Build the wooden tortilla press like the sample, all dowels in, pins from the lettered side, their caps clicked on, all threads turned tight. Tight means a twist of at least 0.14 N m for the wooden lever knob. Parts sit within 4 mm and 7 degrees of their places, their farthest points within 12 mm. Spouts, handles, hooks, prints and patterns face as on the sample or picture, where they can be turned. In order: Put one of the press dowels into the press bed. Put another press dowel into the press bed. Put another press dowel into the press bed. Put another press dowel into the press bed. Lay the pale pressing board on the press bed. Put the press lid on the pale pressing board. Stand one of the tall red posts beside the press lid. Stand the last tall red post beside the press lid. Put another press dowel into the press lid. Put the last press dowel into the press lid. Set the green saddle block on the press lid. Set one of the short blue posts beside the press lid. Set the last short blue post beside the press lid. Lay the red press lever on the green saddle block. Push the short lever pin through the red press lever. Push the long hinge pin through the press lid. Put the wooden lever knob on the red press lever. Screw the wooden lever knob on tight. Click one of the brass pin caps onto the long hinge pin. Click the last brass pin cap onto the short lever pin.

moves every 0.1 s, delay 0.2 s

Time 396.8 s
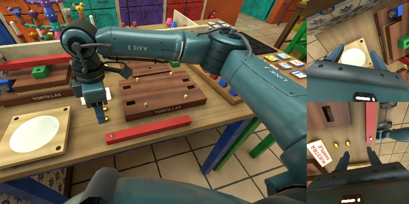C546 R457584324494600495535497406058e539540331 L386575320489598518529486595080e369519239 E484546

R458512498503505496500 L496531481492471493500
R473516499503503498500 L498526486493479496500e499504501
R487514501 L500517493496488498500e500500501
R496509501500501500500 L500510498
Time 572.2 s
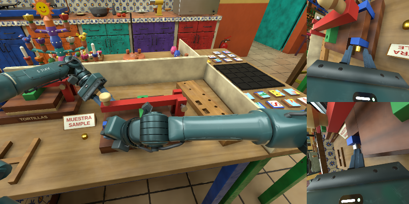C538 R463590330432560543569572509000e574547293 L461593367568561460430571490032e398548318 E520538

L499500505
hold
hold
L500500500500500500468
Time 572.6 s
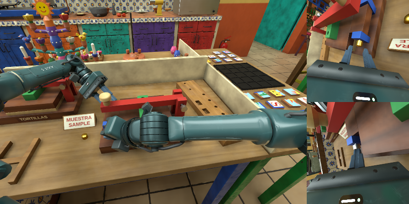C538 R463590330432560543569572509000e574547293 L460593369568561460430571490032e400549320 E520538

hold
hold
hold
hold
hold
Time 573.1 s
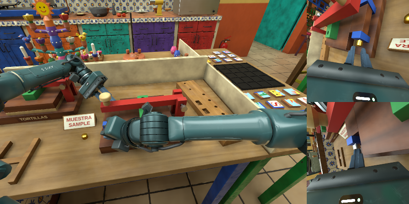C538 R463590330432560543569572509000e574547293 L460593369568561460430571490009e400549320 E520538

L500500499
R500500503 L501500496
R499500506 L501500492
R500500508 L501500490
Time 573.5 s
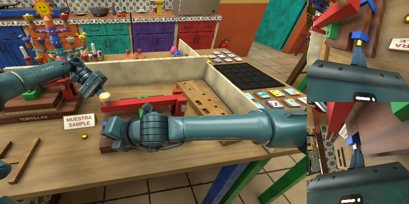C538 R463590330432560543569572509000e574547293 L460593369568561461430571490000e399549319 E520538

R501500511 L502501489
hold
hold
R502499516 L503502487
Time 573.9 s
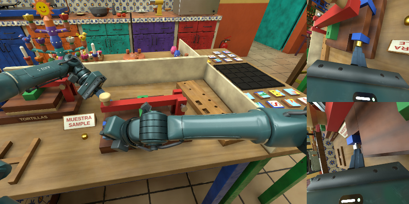C538 R462590329431560541569572509000e573547293 L460592368569562463431571489000e397548318 E520538

R501499519 L503502485
R502498522
R503498524 L505503485
hold
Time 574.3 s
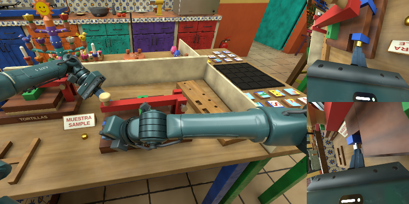C538 R462591329431561539569572509000e573546293 L460592368570562466431572489000e396548317 E520538

hold
hold
R506498515 L503505491
R507498506e504504499 L502505497
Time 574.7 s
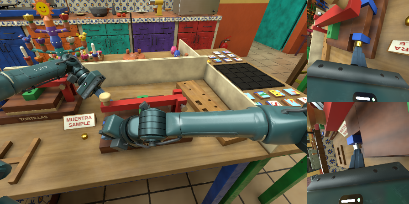C538 R461591330430561538568572510000e572546294 L460592368570563466431572489000e396548317 E520538

R505499500 L502504500e511500510
R502499497 L500501502
R501500496
hold
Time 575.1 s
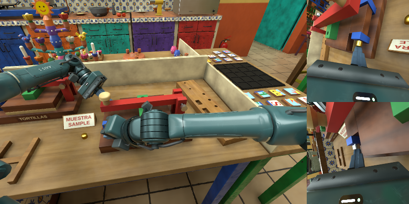C538 R464590330432560543569572509000e574547293 L460593369569561461431571490000e400548319 E520538

hold
hold
R500488498 L500489502
R502477496 L499478502502501499538
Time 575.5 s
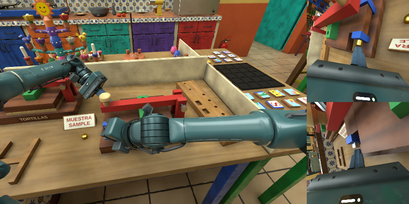C538 R464590329432560543569572509000e574547293 L460593369568561460430571490000e400548320 E520538

R511473497502498496500 L496475496509503496500
R523475500505497492500 L492479489516506493500
R539478500508494486500e525455488 L488485483525509489500
R554482499511491480500e530450481 L486490478532512487500
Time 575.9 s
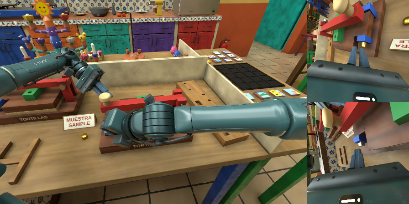C538 R469580328435562544573567513000e578537292 L458583367570562465435576502018e395545316 E520538

R560485499511490478500e532456476 L484495475535513488500
R562485499510490477500e532461472 L484497475536513489500
R563484498510489476500e531466469 L484500475537513490500
R562485497509488476500e530472467 L485503475537513491500
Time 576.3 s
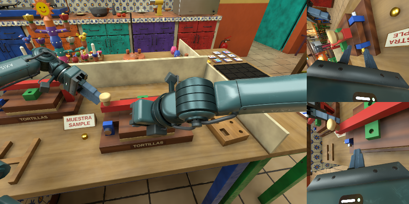C538 R494572327451573547587537533000e592518281 L452581357577561483454572553038e380544297 E520538

R563485497508487476500 L485510475538513492500
R563484497507487476500 L484516475538513494500
R563484496506487476500 L485520477537511496500
R563484496505487475500 L487524479533509497500
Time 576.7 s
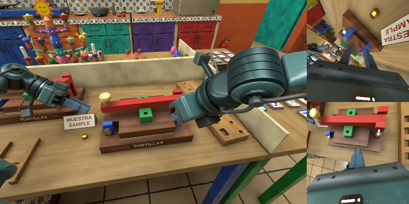C538 R521565325470582549585500552000e605508266 L444584346583555502476534591038e372539276 E520538

R562484495504487475500e520492466 L491527486522507498500e497504482
R562484495503486475500e519494465 L495526494511504499500
R563484495502486476500e518498466 L499519499
R561484494501487476500 L500511500
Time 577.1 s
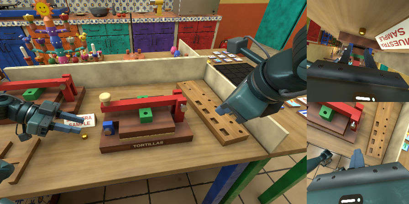C538 R548558322491586551567467567000e614505251 L440595340586549512485501599038e370540267 E520538

R550486495501490480500
R537490497500492485500
R523495499500495490500 L500500500
R513497500500498495500
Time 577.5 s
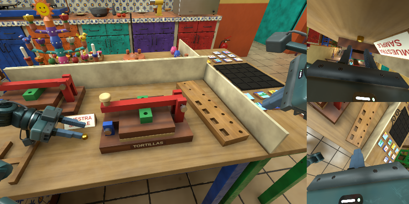C538 R570552319507585551543451576000e620507240 L440598340586550512486501599038e370540268 E520538

hold
hold
R500500500
hold
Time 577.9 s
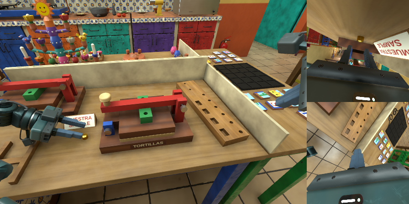C538 R573551319510585552539449577000e621507238 L440598340586550512486501599038e370540268 E520538

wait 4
L500509500
L500518500
L499517500
L499510501500500500462
L500504501
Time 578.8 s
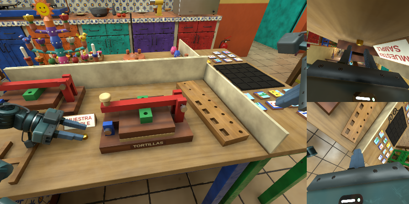C538 R573551319510585552539449577000e621507238 L440603340586550511486501599038e371541271 E520538

L500502500
hold
hold
hold
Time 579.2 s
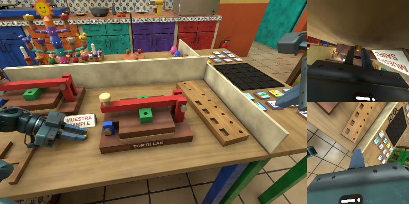C538 R573551319510585552539449576000e621507238 L440605340586550512486501599019e371541272 E520538

R498501501500501500500 L500499500
R489506504501505504500 L500490500
R477511509501511510500e490494517 L500477500
R463518514501519516500 L501463499
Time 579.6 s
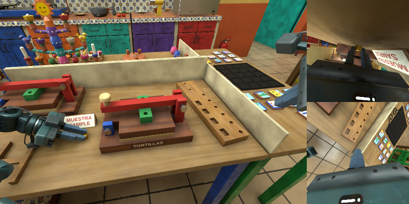C538 R571552320510585552543449575000e620507240 L440603340586550512486501599019e371541271 E520538

R451523518502524521500 L501452500499500500500
R445526519502527523500 L502443501498500501500
R445526520501528524500e470502544 L504439501498500500500
R445526520500527524500e466505543 L504442501498499500500
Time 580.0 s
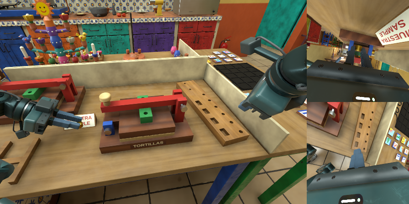C538 R551562328502586552578466553000e611505256 L441583340585551511486502599019e370538264 E520538

R447527520500526523500 L506447502496499500500e500502504
R458525518500520518500 L516459507490497500500
R472522515500514512500 L528472514483495502500
R487514511500507506500 L542484520476493504500
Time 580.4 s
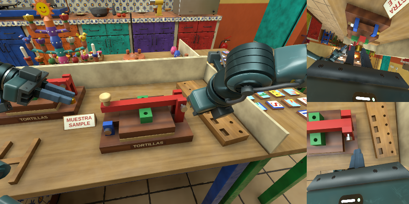C538 R529573336494585552598495520000e597509274 L445560342585552509483510598019e370538267 E520538

R496507507 L551492525470490505500
R499503504 L555498526468488506500
L555503526468488507500
L554509526469488508500e542507563
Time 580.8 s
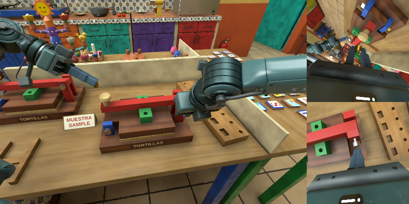C538 R525578340492585552599500514000e594512278 L465556351579561496469547583019e379542295 E520538

L554516526470487510500
L553519525471487511500
L552522524472487511500
L552522525472487512500
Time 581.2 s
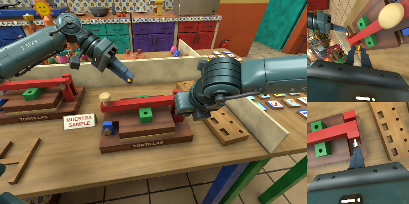C538 R525577340492585553599500514000e594512278 L489561362572567480447571547019e400544320 E520538

L551522525473487513500
L547520522476488512500
L542518519479489512500
L532518513484491509500
